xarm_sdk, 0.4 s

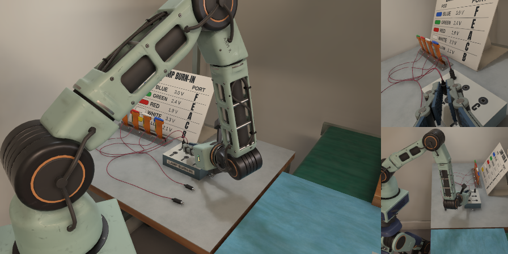R 345 -381 90, 94 3 -35, 4 -100 1, 10. Camera -408 -28 554, 82 -38 -43, -41 -91 2
arm.set_servo_cartesian([344.9, -380.9, 89.6, 178.0, -69.7, 4.2])
arm.set_gripper_position(60)

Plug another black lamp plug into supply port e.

arm.set_servo_cartesian([348.9, -382.7, 83.0, 180.2, -71.5, 1.4])
arm.set_gripper_position(0)
